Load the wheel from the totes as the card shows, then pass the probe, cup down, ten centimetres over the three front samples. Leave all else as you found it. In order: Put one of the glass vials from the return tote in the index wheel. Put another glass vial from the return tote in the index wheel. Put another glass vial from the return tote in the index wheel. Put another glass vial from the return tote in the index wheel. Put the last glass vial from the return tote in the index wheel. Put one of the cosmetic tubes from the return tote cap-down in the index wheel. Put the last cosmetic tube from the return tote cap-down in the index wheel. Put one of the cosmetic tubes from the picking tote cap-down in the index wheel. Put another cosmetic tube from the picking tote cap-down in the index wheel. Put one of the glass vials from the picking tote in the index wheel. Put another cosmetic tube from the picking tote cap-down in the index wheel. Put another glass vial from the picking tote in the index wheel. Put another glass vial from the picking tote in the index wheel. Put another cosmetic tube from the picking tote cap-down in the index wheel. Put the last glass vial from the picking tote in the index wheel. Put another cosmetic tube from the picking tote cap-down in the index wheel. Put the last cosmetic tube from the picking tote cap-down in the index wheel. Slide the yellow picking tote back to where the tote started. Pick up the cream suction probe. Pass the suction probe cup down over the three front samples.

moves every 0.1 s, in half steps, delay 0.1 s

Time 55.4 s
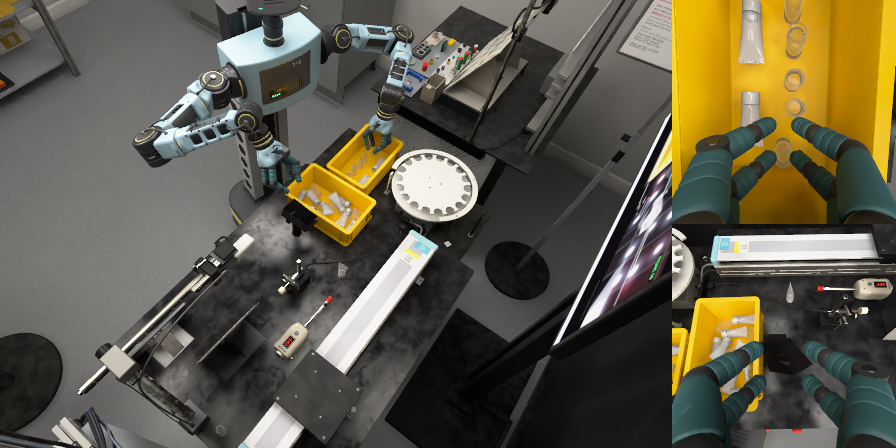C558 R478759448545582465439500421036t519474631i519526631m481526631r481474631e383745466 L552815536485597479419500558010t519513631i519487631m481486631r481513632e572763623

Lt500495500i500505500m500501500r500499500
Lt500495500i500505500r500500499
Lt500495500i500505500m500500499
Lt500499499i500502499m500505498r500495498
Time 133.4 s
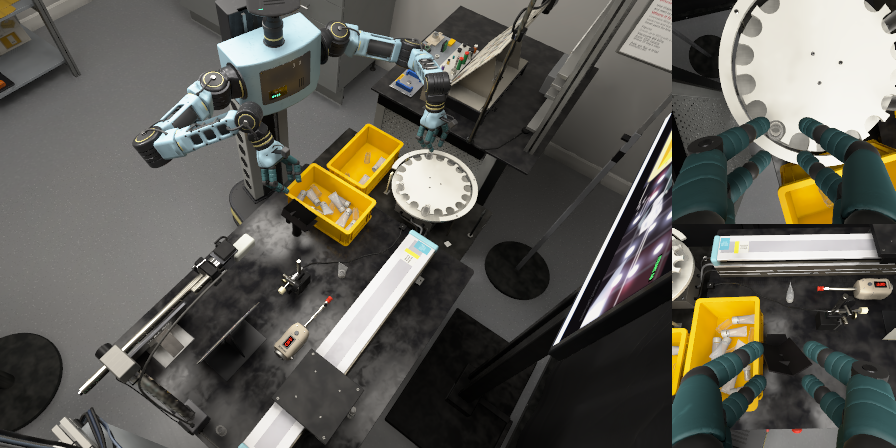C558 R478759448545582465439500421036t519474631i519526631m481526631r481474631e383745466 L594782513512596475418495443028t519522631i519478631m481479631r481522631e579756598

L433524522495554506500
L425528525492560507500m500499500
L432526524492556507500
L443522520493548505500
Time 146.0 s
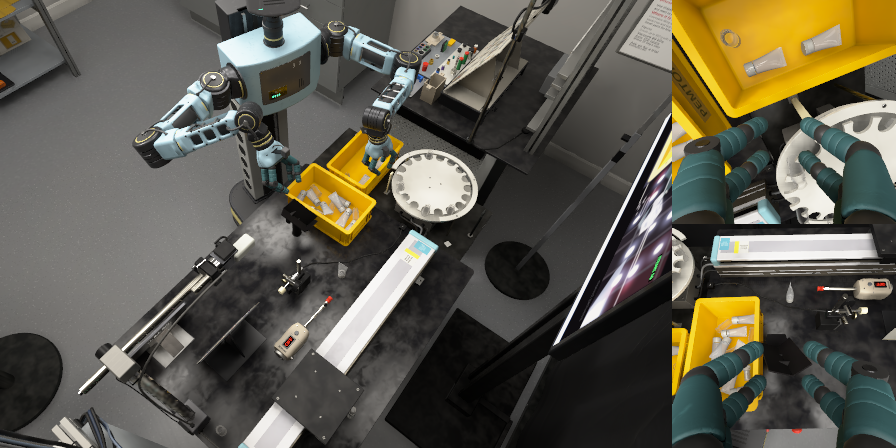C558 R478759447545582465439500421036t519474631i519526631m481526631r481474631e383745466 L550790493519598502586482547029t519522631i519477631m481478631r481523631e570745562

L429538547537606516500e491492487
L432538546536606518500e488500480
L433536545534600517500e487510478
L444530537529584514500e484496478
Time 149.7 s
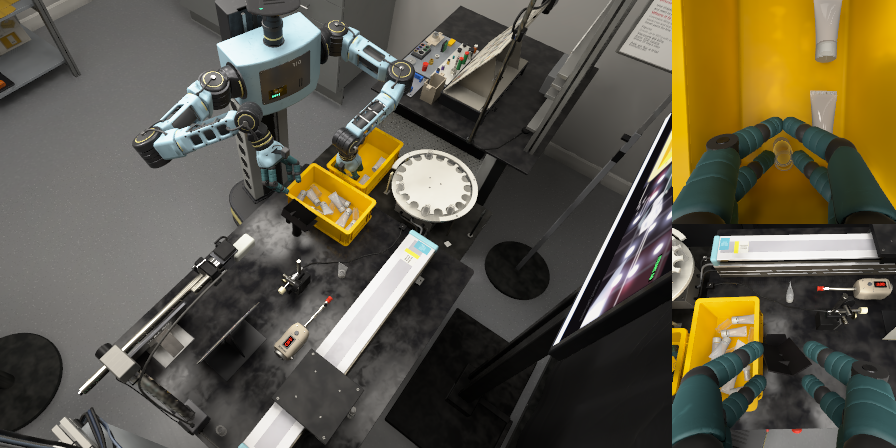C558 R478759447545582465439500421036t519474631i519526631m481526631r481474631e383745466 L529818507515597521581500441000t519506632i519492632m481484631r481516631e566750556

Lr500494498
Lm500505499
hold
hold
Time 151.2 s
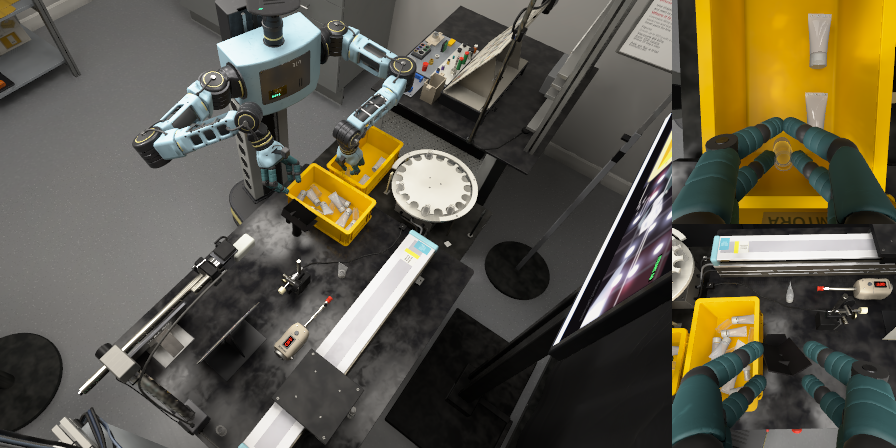C558 R478759447545582465439500421036t519474631i519526631m481526631r481474631e383745466 L529805507515597520581500441000t519506631i519493631m481485631r481514631e567745557

L503384504501498498500e496420504
L508402502499490497500e494420508
R504500506499498502500t500504500i500497500m500497500r500503500 L517426502496476496500e495432513
R519508521496490504500t500503499i500495499m500495499r500505499 L534454499490454493500e504454522
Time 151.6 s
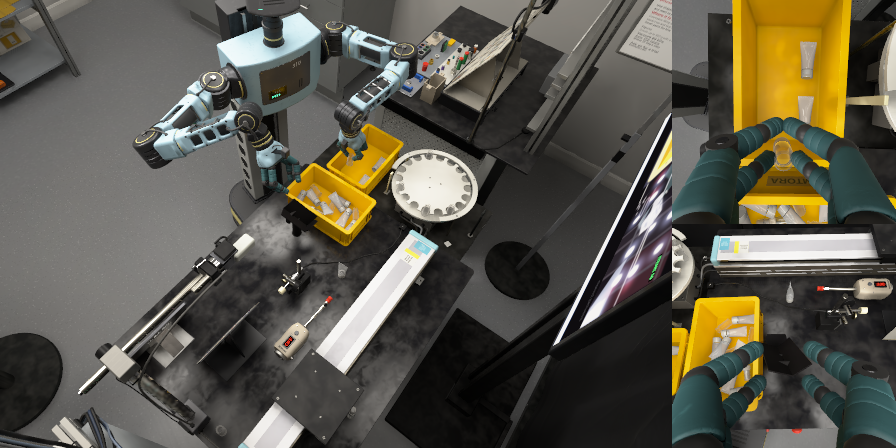C558 R478759447545582465439500421036t519474631i519526631m481526631r481474631e383746466 L530788507516597520582499443000t519506631i519493631m481485631r481514631e566734558

R538520539492480512500t500503500i500497500m500497500r500503500 L551476497486432488500e512474529
R566538569487466521500t500503499i500496499m500496499r500504499 L567486496480412486500
R589550590482454527500t500499501i500501501m500501501r500499501e612512460 L576490496478400482500
R602556605480446530500t500503499i500496499m500496499r500504499e635508463 L581490496474394480500
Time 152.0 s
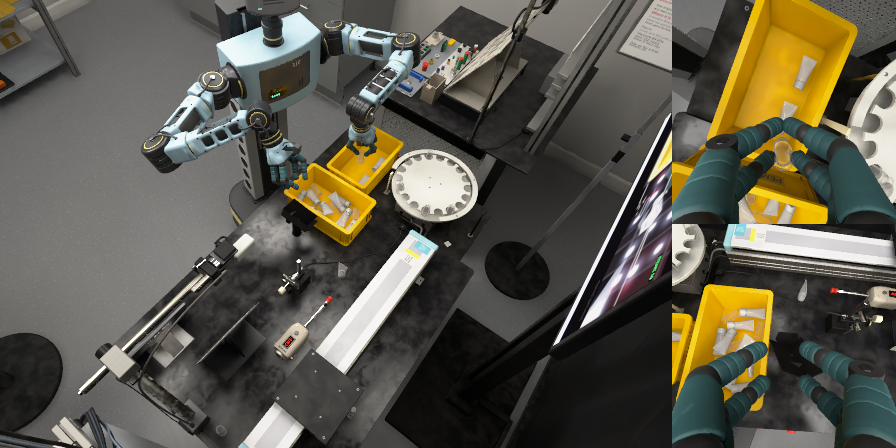C558 R485764455543584467450491414028t519478630i519522630m481522630r481479630e390747463 L539784506514597518598489483000t519506631i519493631m481485631r481514631e568728562

R600554604481446529500t500499501i500501501m500501501r500499501 L581490496474392480500
R581546588486454524500t500501500 L581490496473392482500
R562536569489464517500 L579490495474392485500e513494531
R551528555491470513500 L574490495475398487500e511492528
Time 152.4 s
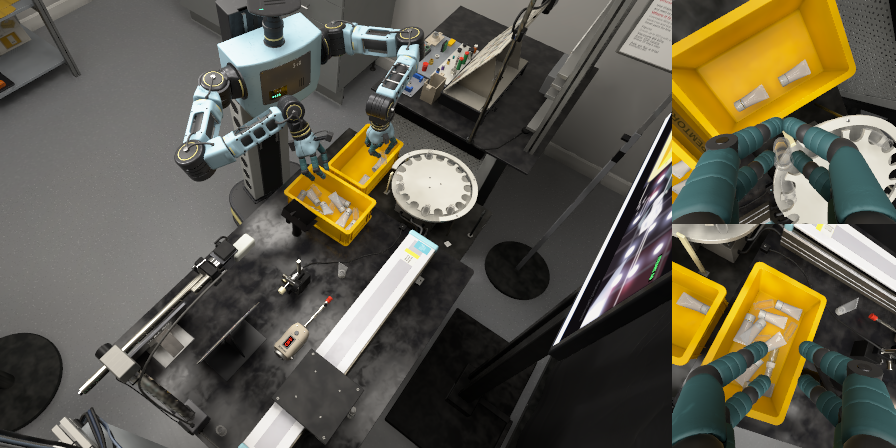C558 R502773471538587470481475405028t519478631i519522631m481522631r481478631e413748457 L553782505515598512586481548000t519506631i519493631m481485631r481514631e571727569

R551528555491470513500 L567490496477406488500
R566538569489462517500 L553492497482426491500
R579546582487454521500 L539494497486444493500
R578544582489456521500 L535494497487450495500
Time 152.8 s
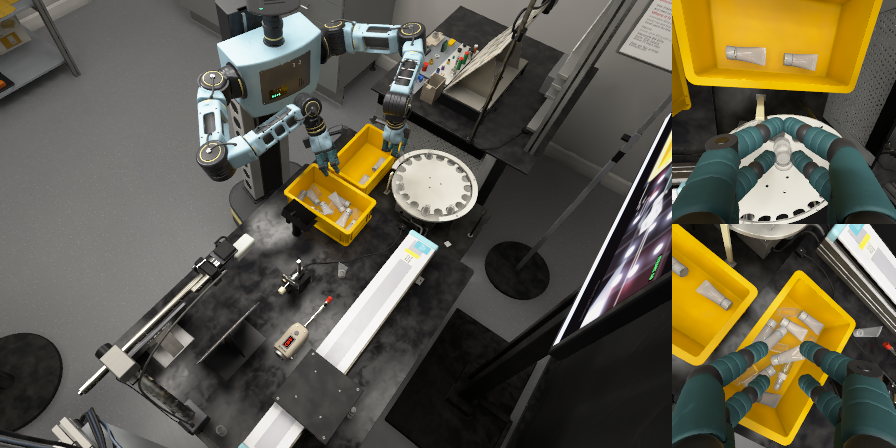C558 R512779482535589472503469405028t519478631i519522631m481522631r481478631e427749458 L565781504516598508547485587000t519506631i519493631m481485631r481514631e573726574

R564536568491462518500 L539494497485444495500
R551528555494468513500 L553492497480426495500
R547528553495470511500 L564490494477408493500e503498513
R562536567493462514500e578498541 L572490494474396494500e503498513
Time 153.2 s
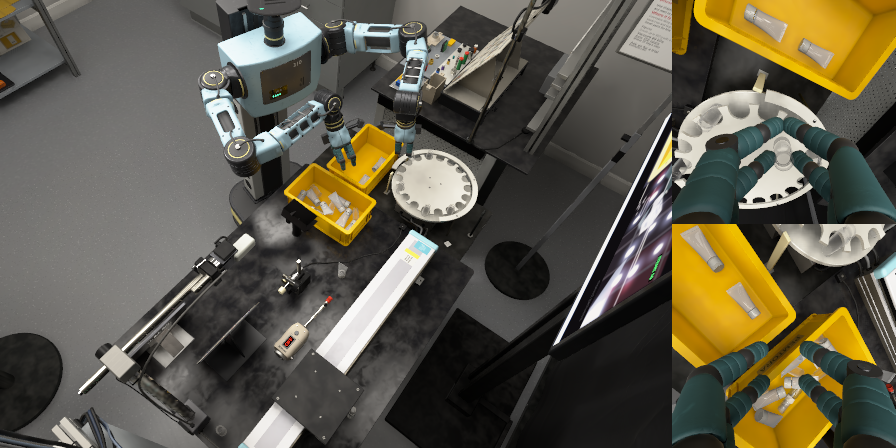C558 R524786494531592474528465411028t519478631i519522631m481522631r481478631e444749463 L573780503516599505511494599000t519506631i519493631m481485631r481514631e574727576

R582548586490450520500e597496560 L575490493473394495500e503500508
R600556600489442521500 L572490496475402496500e503502508
R601556602489440521500 L563492496479414498500e501502503
R584546587493448519500 L547492497483436498500
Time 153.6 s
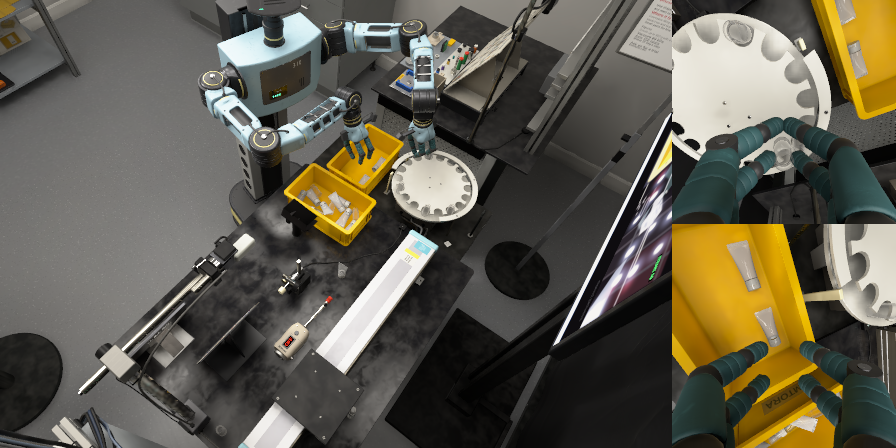C558 R538795508526594477557466425028t519478631i519522631m481522631r481478631e460749473 L586779501517599500451508587000t519506631i519493631m481485631r481514631e574727578

R561534566495460513500 L532494498487450500500
R532518539497476505500 L531494496485450499500
L543492495482436500500
R501500503 L559492494478416500500
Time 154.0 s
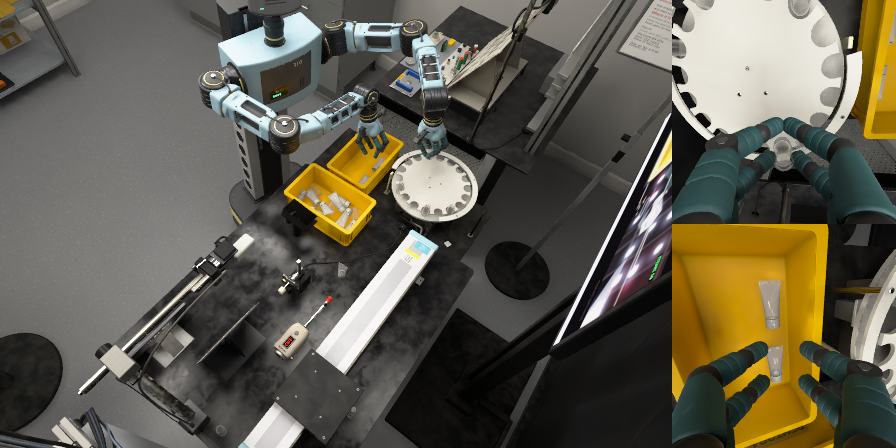C558 R549801519522595479575470441028t519478631i519522631m481522631r481478631e473750487 L593778501517598497425515564000t519506631i519493631m481485631r481514631e575727578

L569490492474402503500e497502492
L575490493471394504500e497504487
L577488494470392505500e496502482
L577488494471392508500e493506474
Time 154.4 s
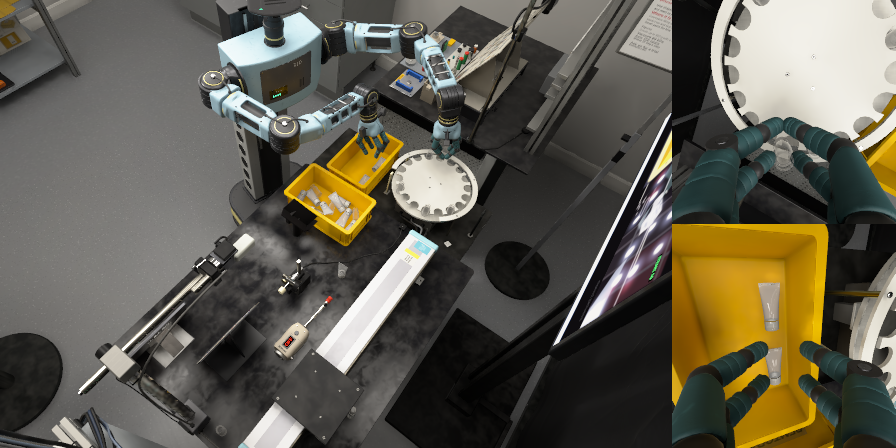C558 R549801519523595480575469442028t519478631i519522631m481522631r481478631e473750487 L606776499518598492402518508000t519506631i519493631m481485631r481514631e574728577

L575488493471392508500e489504468
L573490492471396508500
L568496494472404506500
L555512494478422504500
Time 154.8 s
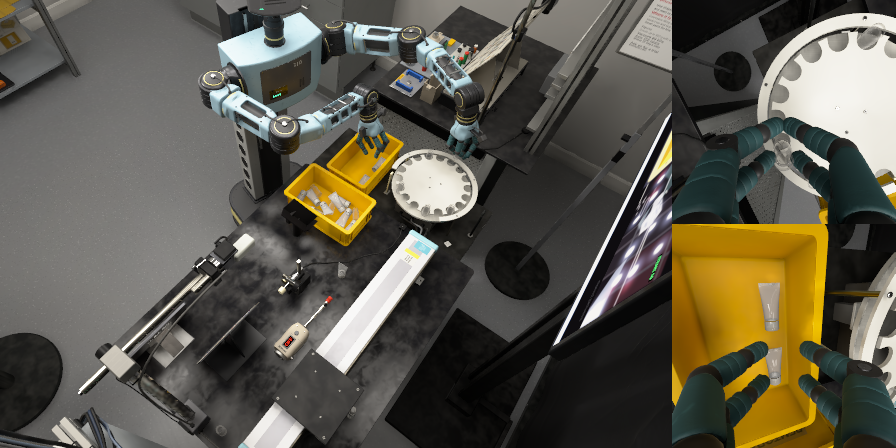C558 R549801519524595480575469442028t519478631i519522631m481522631r481478631e473750487 L620775498518598488417509445000t519506631i519493631m481485631r481514631e573729573

L539532497483442503500
L521550497490466502500
L509556500496482500500
L502542501
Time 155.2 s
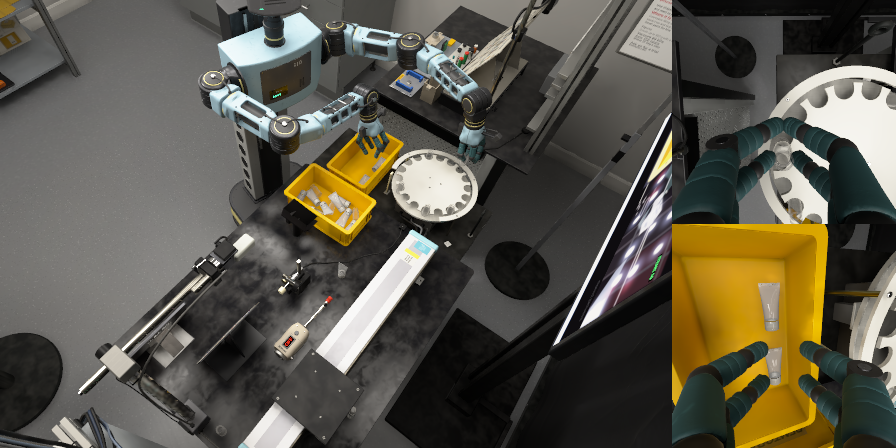C558 R549801519524595480575469442028t519478631i519522631m481522631r481478631e473750487 L627781497520597485440500420000t519506631i519493631m481485631r481514631e572732569

hold
L496504500498500499500
hold
hold
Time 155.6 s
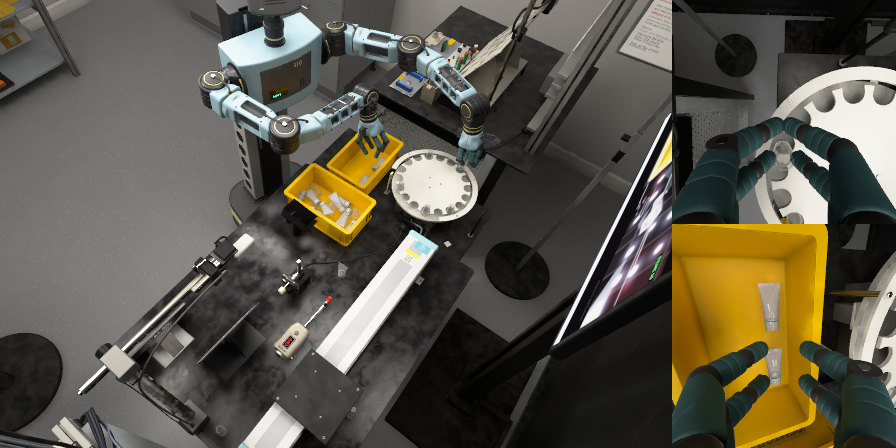C558 R549801519524595480575469442028t519478631i519522631m481522631r481478631e473750487 L628785497521597485441500419000t519506631i519493631m481485631r481514631e573735569

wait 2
R496500500 L495496502
L493496501
R496500498 L493496501
hold
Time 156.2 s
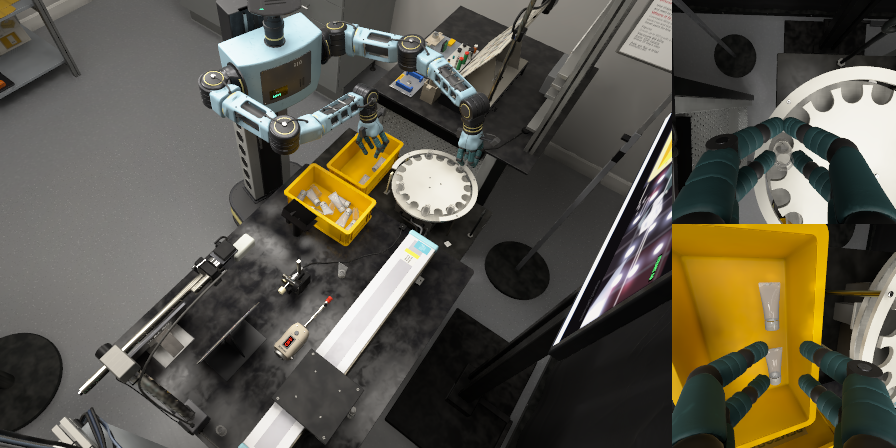C558 R549801519524595480575469442028t519478631i519522631m481522631r481478631e473750487 L627785497521597485441500419000t519506631i519493631m481485631r481514631e573735569

hold
hold
R479498478t500502500i500498500m500498500r500502500
R463500453500498500500t500503500i500495499m500495499r500505499
R441502421t500499500i500499500m500499500r500501500
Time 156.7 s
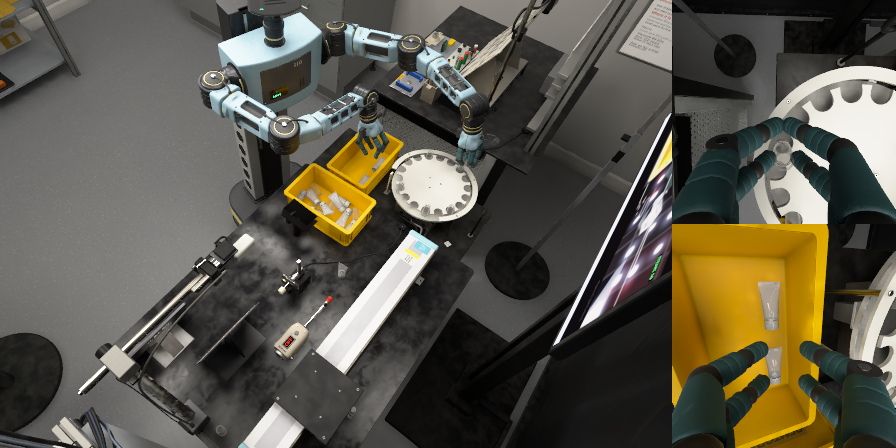C558 R548801518524595480575469442028t519478631i519522631m481522631r481478631e472750486 L627785497521597484441500419000t519506631i519493631m481485631r481514631e573735569

R430508404502496501500t500503499i500494498m500494498r500506498e421502420 L494498499
R434528413t500501500i500501500m500501500r500499500e428510435 L495504502496500500500
R448550434t500501500i500501500m500501500r500499500 L494512504491500500500
R469568464i500502501m500502501r500498501 L496522504
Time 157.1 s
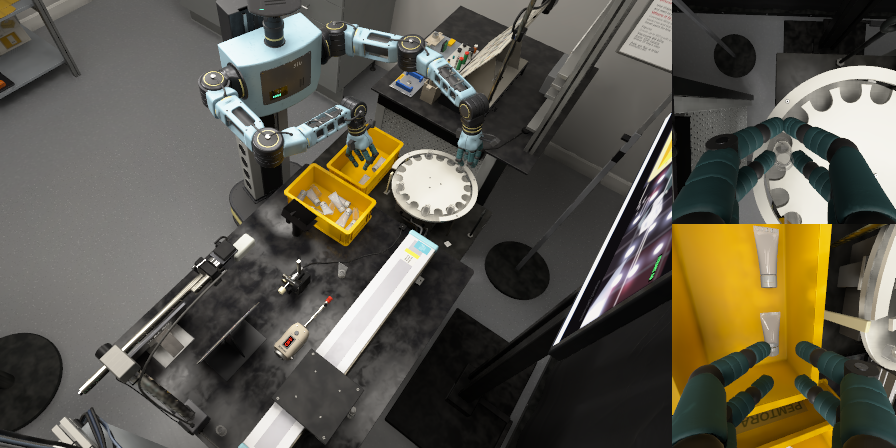C558 R538803504524595481576469443021t519481630i519518630m481518630r481482630e460751473 L627785496521597484441499419000t519506631i519493631m481485631r481514631e573735570

R486574484 L497532505495500502500
R494576495 L498534504
R496572498 L497532501
R497568501 L496522500
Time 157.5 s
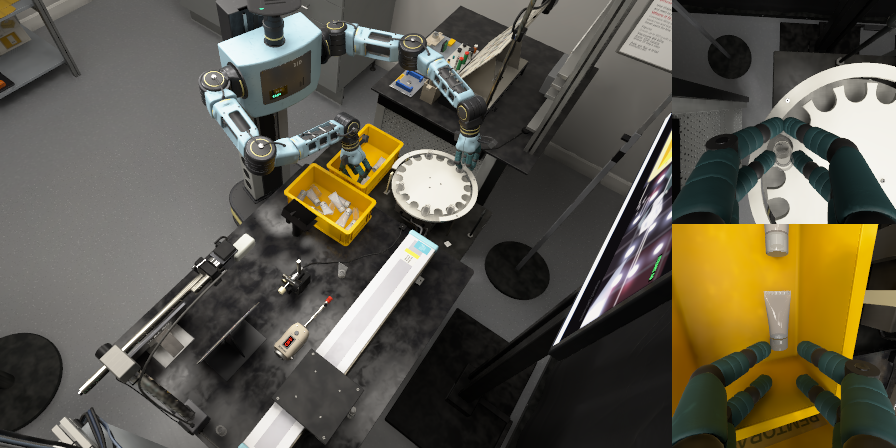C558 R534815499523595481576470443023t519481631i519520631m481520631r481480631e456757471 L627790497520596480441496419000t519506631i519493631m481485631r481514631e575737573

R496560503
R497540501
hold
hold
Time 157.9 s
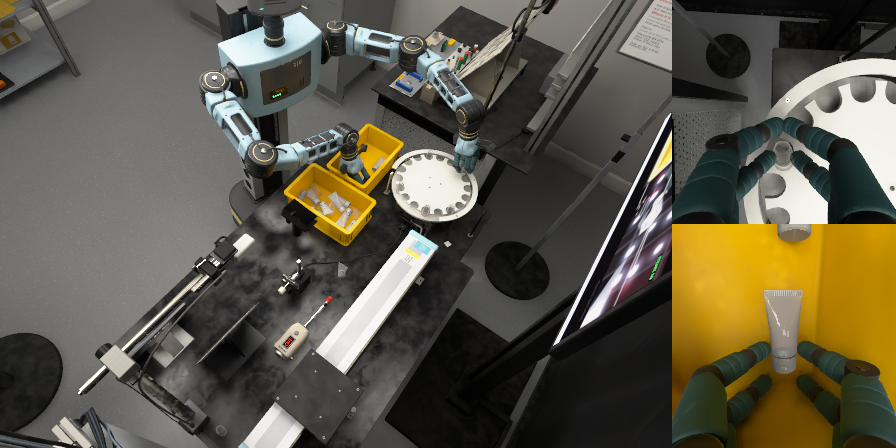C558 R534826499523595481576470443023t519481630i519520631m481520631r481481631e456762472 L627793497520596480441496419000t519506631i519493631m481485631r481514631e575738573

Rt500498501i500499500m500499500r500500501
Rt500501500i500494498m500494498r500504499 Lt500502500i500499499m500502499r500498499
Rt500504499i500488497m500489497r500509498 Lt500509500i500492500m500498499r500502499
Lt500513501i500488501m500496500r500505500
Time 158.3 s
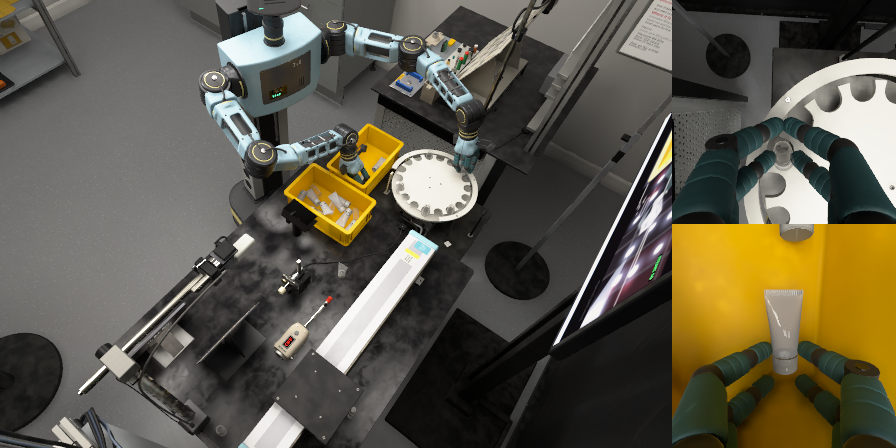C558 R534826499524595481576470443020t519483630i519519631m481515630r481485630e455763472 L627793497520596480441496419001t519508631i519491630m481484631r481515631e575738573

R498504499498500499500t500505499i500490497 Lt500512500i500489501m500496500r500506500
Rr500503499 Lt500507500
Lr500502500
hold
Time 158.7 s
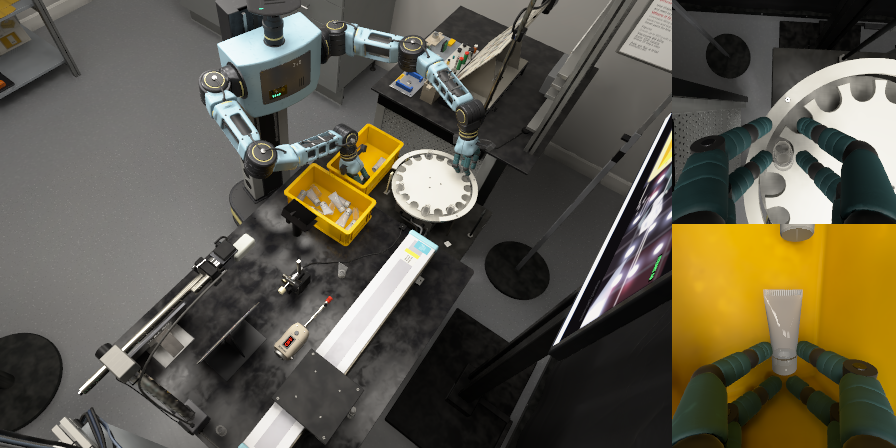C558 R534826499524595481576469443019t519483630i519518631m481509628r481490628e455763472 L627793497520596480441496419023t519520631i519481631m481480631r481520631e575738573

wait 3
R498482499 L497480501
R498460499e503476495 L497458501
R498428499e501460489 L497430501
R497410501 L495414502e488462487
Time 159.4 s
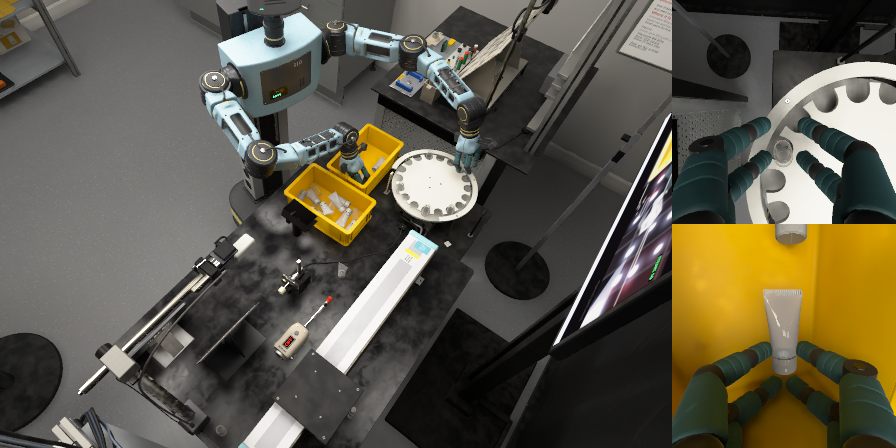C558 R535823499524595481576469443019t519482630i519518631m481509628r481491628e455761472 L627789497520596480441496419024t519520631i519480631m481480631r481520631e575737573

R496414503 L495416502
R497430501 L495432502
R497458501 L497460501
hold
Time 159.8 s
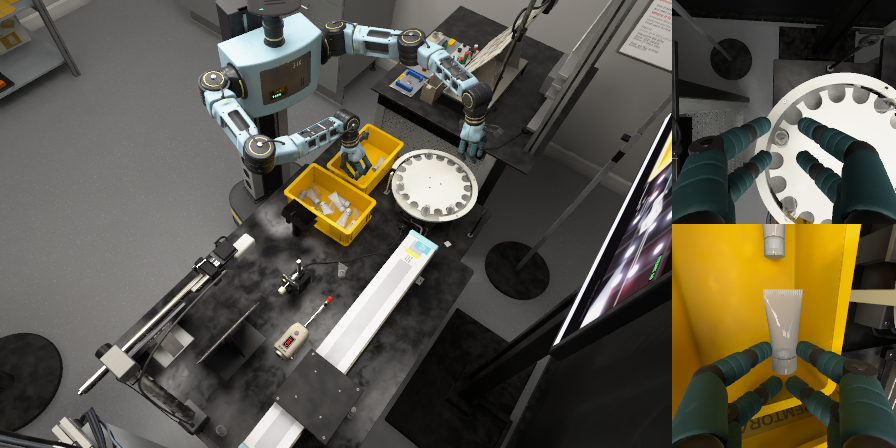C558 R534809499524595480576469443019t519482630i519518631m481509628r481491628e456754470 L627776497520596480441496419024t519520631i519480631m481480631r481520631e573731572

hold
hold
hold
R499476497501500498500 L475492501490500506500
R504454493504502496500 L448484501479502514500
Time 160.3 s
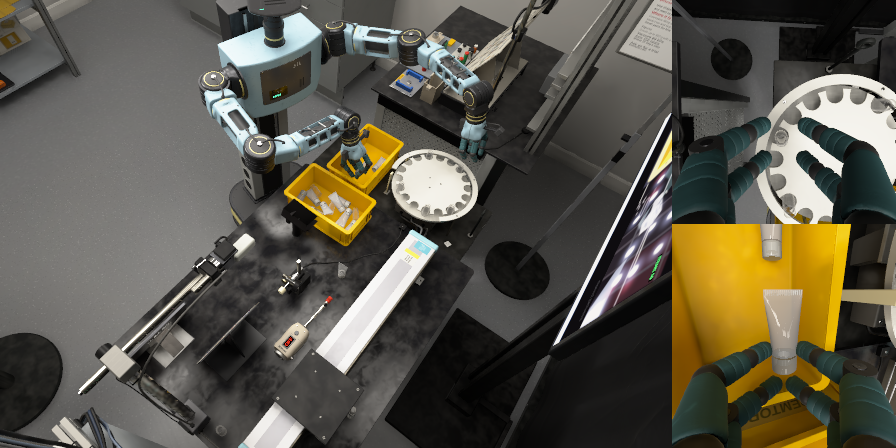C558 R534807499524595480576469443019t519482630i519518631m481509628r481491628e456753470 L627775497520596480441496419024t519520631i519480631m481480631r481520631e573731571

R518430482513504491500 L412472501464502527500
R532418471526508484500 L386464501453504537500
R551406456538514474500 L364458499444504544500
R563400442548518466500 L354456496440504548500t500505500i500495500m500495500r500504500e513530616
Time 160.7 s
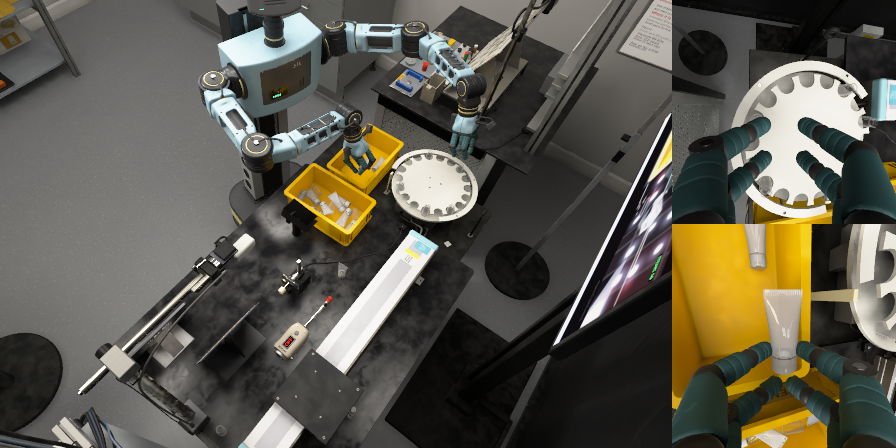C558 R538797497528595487574470439019t519482630i519518631m481509628r481491628e454751469 L615772496508593463442474422024t519520631i519480631m481480631r481520631e577731585

R568398436552518463500 L350456496439506550500
R565404437549518464500 L354458496440506548500r500504500
R555422449540514469500 L369470493447506543500t500501500
R540444464530512477500 L388484486458504535500
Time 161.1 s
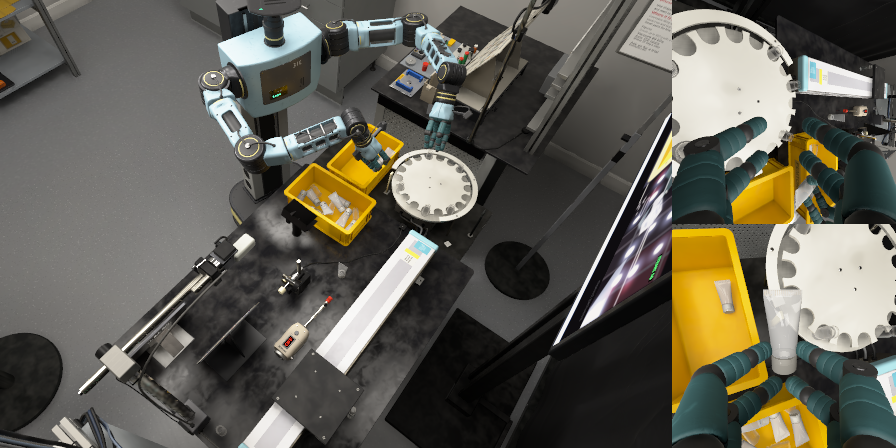C558 R549780487545589510561477424019t519482630i519518631m481509628r481491628e452751467 L589764494485573433453435440033t519525631i519476631m481476631r481524631e579737604

R522468479519506485500 L411502480472504524500
L434514476484502514500
R499494497502502496500 L460514482
hold
